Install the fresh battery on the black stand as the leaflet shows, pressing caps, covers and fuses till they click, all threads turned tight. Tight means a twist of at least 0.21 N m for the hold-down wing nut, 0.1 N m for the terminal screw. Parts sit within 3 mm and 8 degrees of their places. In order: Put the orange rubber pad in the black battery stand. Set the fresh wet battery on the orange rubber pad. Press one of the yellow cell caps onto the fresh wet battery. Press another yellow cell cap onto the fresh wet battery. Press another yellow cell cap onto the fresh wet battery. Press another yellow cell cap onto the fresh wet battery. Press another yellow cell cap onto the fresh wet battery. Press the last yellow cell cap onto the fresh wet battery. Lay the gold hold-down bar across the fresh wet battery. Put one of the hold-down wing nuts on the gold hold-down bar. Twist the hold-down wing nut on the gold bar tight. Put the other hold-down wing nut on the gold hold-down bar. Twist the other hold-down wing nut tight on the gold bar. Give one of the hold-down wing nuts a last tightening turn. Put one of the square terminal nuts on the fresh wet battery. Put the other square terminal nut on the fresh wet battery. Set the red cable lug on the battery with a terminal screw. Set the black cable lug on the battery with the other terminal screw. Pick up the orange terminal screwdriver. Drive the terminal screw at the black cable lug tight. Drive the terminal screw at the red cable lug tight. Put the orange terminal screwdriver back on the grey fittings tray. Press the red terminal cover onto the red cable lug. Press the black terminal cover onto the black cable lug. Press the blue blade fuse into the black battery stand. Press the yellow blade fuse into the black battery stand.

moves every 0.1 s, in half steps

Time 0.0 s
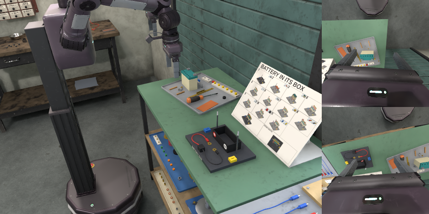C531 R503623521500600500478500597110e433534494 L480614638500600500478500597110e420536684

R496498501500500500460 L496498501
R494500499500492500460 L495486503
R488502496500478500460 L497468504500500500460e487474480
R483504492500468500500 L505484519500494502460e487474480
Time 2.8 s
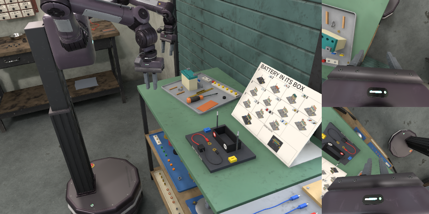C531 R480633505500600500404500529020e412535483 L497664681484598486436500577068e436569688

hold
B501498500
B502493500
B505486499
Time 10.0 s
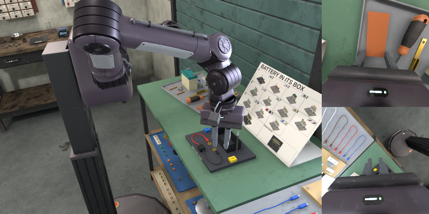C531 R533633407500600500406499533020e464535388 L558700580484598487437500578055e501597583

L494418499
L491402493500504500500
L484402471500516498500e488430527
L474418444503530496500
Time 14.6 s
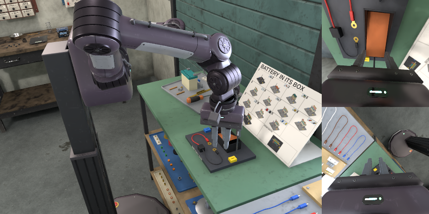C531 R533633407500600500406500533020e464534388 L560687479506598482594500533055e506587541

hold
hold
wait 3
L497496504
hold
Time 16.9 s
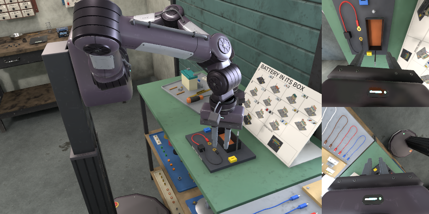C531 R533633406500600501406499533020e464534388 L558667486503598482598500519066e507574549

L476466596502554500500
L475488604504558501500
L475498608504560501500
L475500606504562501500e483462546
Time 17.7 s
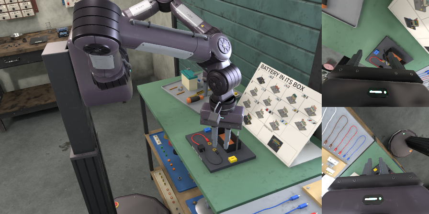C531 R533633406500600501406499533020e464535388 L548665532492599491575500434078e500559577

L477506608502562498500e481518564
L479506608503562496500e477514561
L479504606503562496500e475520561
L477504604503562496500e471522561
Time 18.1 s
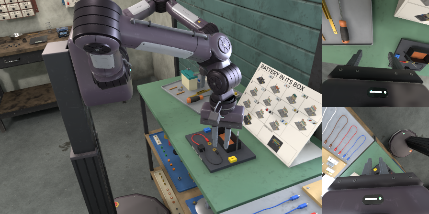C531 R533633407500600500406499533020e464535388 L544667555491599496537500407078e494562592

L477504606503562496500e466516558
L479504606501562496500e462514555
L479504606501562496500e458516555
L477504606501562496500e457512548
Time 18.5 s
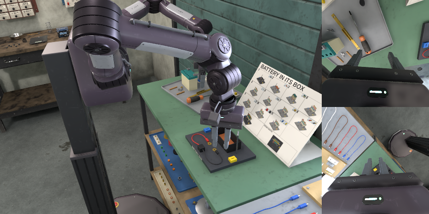C531 R533633407500600501406500533020e464535388 L540668578493600501492500400078e485565605

L479504606501562496500e455510544
L479504606499560496500e454510542
L479504604498560498500e454518540
L479504604498562498500e457520534
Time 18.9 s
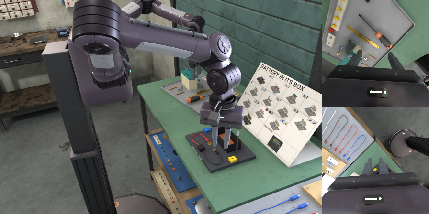C531 R533633407500600500406500533020e464535388 L535669601496600502448500415078e473568616

L479506602498562498500e457520530
L479504602499562496500e462518525
L477504602498562498500e465518521
L480502598498560498500e478514513
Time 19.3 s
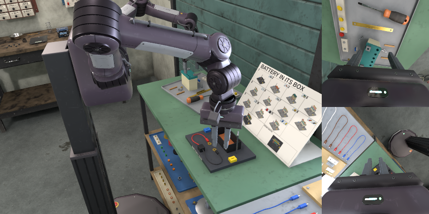C531 R533633407500600500406500533020e464535388 L532670621499600501418500442078e463572622

L483502580498550498500
L488502559498536498500
L494500531500520500500
L497498510
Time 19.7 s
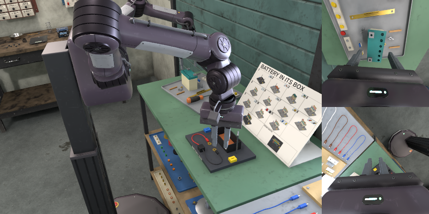C531 R533633407500600500406500533020e464535388 L529671635500600500405500467078e461573623

hold
hold
hold
hold
L498498498
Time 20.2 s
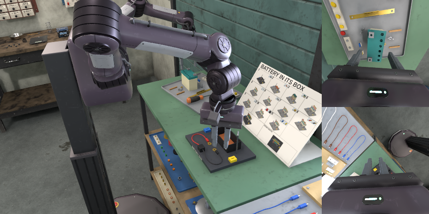C531 R533633407500600500406500533020e464535388 L529671635500600500406500467078e461573623

L499498496
hold
hold
L498500498
hold
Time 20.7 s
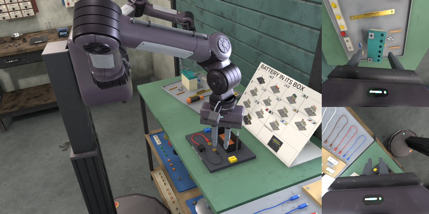C531 R533633407500600500406500533020e464535388 L529671635500600501406500467078e461573623

L498508500
L498524500
L496536499e512524498
L498542500e510530499
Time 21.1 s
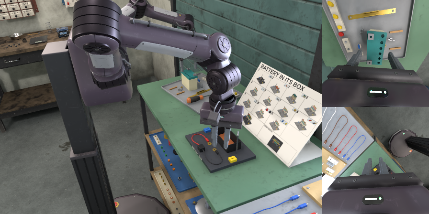C531 R533633407500600500406500533020e464535388 L529676635500600501406500467078e462575623

L498540500498502498500
L498536500
L496532497500500500500
L496528497
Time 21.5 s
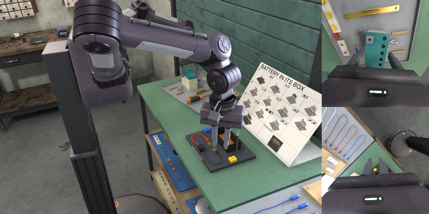C531 R533633407500600500406500533020e464534388 L529684635500600500405500468078e464580623

L498520500
L498508500
hold
L498498498500500498460
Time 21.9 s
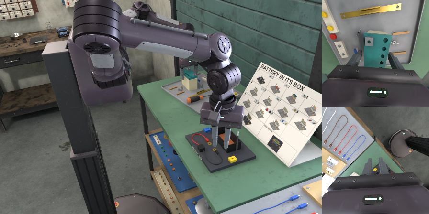C531 R533633407500600500406500533020e464534388 L529687635500600500405500468078e465581622

L498498498500500500460
L498498500500500500460
hold
L498498500500500500460
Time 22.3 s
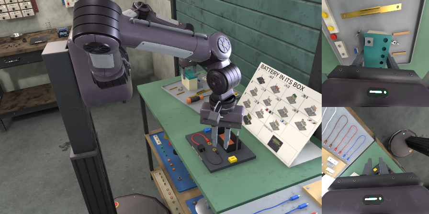C531 R533633407500600500406500533020e464534388 L529687635500600500405500468058e464581622

L498498500500500500490
L498498500500500500490
L498498500500500500490
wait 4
L498474498
L499450496500498500500
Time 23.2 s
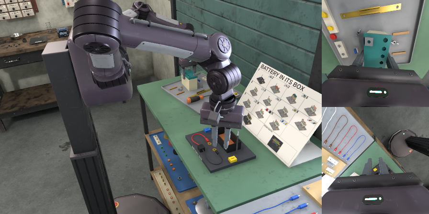C531 R533633407500600500406499533020e464535388 L529687635499600500405499468058e464581623

L501422482500488498500
L497402463500476498500
L497420451500468498500
L497450447500464498500
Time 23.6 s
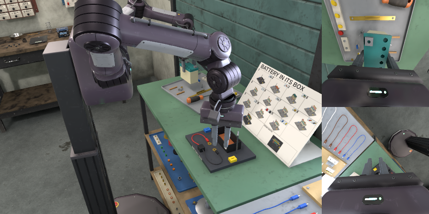C531 R533633408500600500406500533020e464534388 L529673630500600500410500456058e459576624

L495474447500462500500
L499482449500462500500
L497486449500462500500
L495488451500464498500
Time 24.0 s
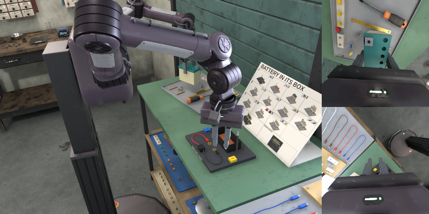C531 R533633407499600500406499533020e464534388 L528670618499600500429500429058e459576625

L495486449500464498500
L493486449500464500500e517496492
L495488447500464500500e517494492
L495490449500462500500e517498492
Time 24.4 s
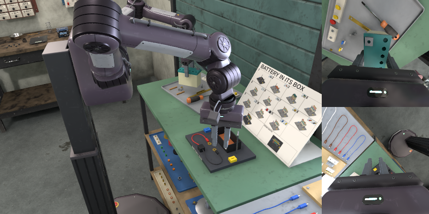C531 R533633407500600500406500533020e464535388 L528670608500600500452500413058e460576624

L497488449500462500500e517500492
L495488451500464500500e515502494
L495488451500464498500e517502492
L495488451500464498500e520498491
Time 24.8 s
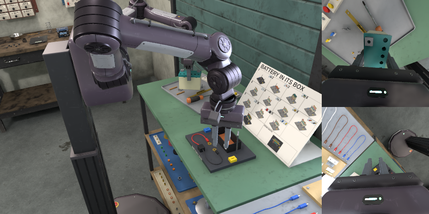C531 R533633407500600500406500533020e464535388 L527670597500600500478500402058e462577623

L495488449500464500500
L495490449500462500500e526492486
L495490449500462500500e526488486
L495488453500464500500e524492487
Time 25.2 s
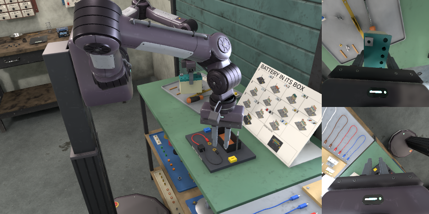C531 R533633407500600500406500533020e464535388 L527670587500600500504500400058e467576621

L495488451500464500500e526496486
L495490451500462500500e526502486
L495488451500462500500e527496484
L495488453500464500500e529482478
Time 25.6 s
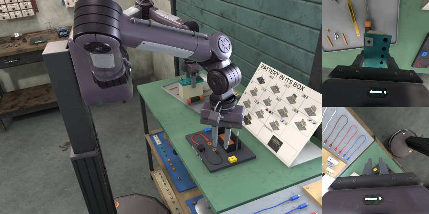C531 R533633407500600500406499533020e464534388 L526670576499600500535500406058e472576618

L495488451500464498500e527486480
L493488451500462498500e527496480
L493488452500462500500e529502478
L495490453500464500500e530492476
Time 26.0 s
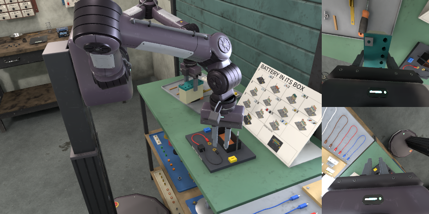C531 R533633407500600500406500533020e464534388 L526669565500600500560500420058e477575614

L495490453500464500500e533486470
L495488451500464500500e533490468
L495488451500462500500e531496470
L495490453498462500500e526502473
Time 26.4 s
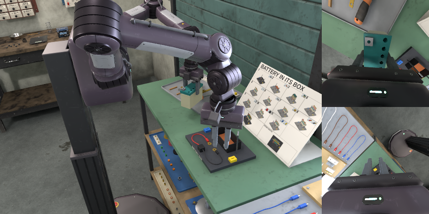C531 R533633407500600500406499533020e464535388 L525670554499600500580501440058e484573608

L495490453498464500500e526498471
L495490453500464500500e529486466
L495488453500462498500e530490462
L495488453500462498500e527502465
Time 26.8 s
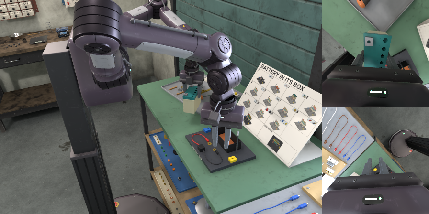C531 R533633407500600500406500533020e464535388 L525670544500600500594500466058e490572602

L493490452500464500500e525506469
L494490455500464500500e526494461
L494490457500464500500e524484461
L495488461498468500500e519490464
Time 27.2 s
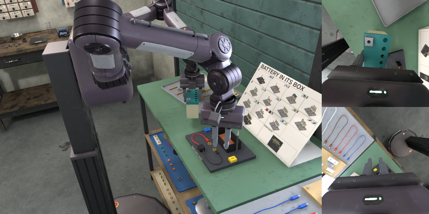C531 R533633407500600500406500533020e464534388 L525670533500600500600500493058e495572594

L495488477498480500500e511500477
L497488493e503496490
hold
hold
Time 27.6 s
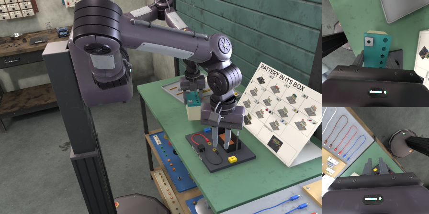C531 R533633407500600500406499533020e464535388 L524670530499600500600501502058e496572592

hold
hold
B499502496
B498506484
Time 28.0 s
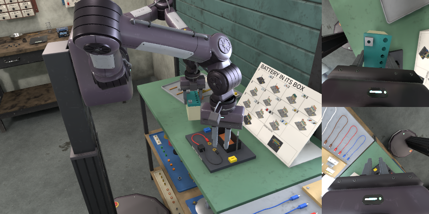C531 R533633406500600500406499533020e464535388 L524670530499600500600501501058e497572592

B495513467
B493520452
B492525441
B491528435
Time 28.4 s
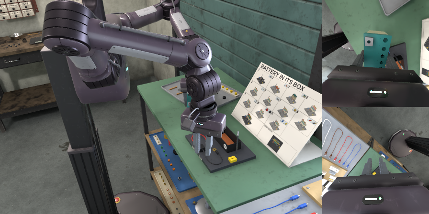C531 R516633400500600501411499546020e445535391 L524670523499600500599501488058e505572590

B491528433
B491527436
B492523445
B494518457
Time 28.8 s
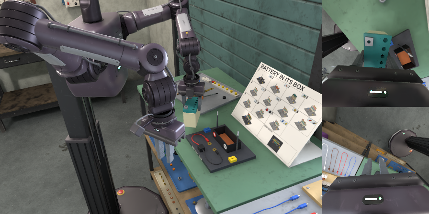C531 R492633396500600500420500560020e419535400 L522669516499600500596500471058e516572583

B497511472
B499505488
hold
hold
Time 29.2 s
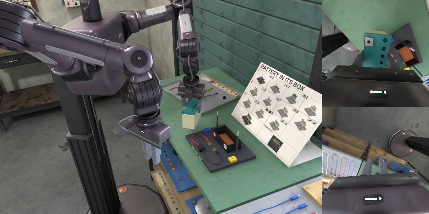C531 R484633396500600501425500566020e413535404 L522670513499600500593501464058e519572581

hold
hold
hold
hold
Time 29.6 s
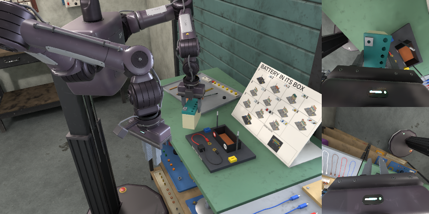C531 R484633395500600501425500566020e412535403 L521669513499600500593501464058e519572581

hold
hold
hold
L506490485500490500500
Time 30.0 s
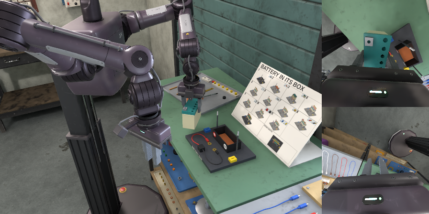C531 R484633395500600501425499566020e413535404 L522670513499600500593501464058e519572581

L515488468500478500500
L523488455498470500500
L525490453500468498500
L525490451500468498500e500494441
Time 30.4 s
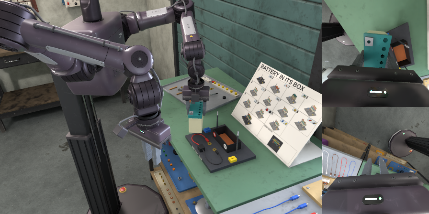C531 R484633395500600501425499566020e413535404 L526670504500600500599500484058e520574573

L523488451498468500500e497488439
L525486451498468500500e496496443
L525488451500468500500e496508443
L525488451500468498500e494512443
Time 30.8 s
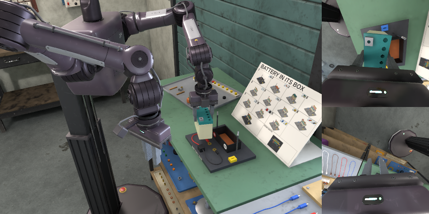C531 R484633395500600500425500566020e412534404 L533670492499600500600501509058e519574561

L525490453498468498500e491510446
L522488457498470500500e489508448
L517488466500476500500e490510456
L506488483500488498500e492508469
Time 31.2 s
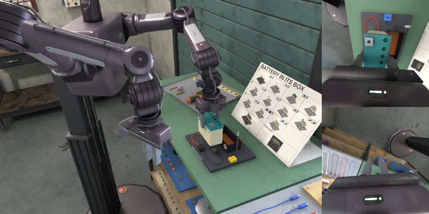C531 R484633395500600501425499566020e412535404 L538670482499600500595501531058e517576550

Le496500485
L497488506498500500500
hold
hold
